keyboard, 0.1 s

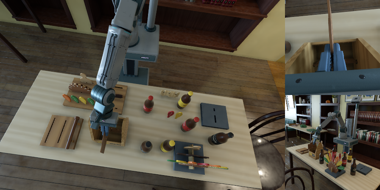R -126 679 138, -6 89 -45, -99 0 13, 3. Base. Camera 887, 6 89 45, 100 -7 0

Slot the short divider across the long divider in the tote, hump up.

> d3 f6 w18 x3
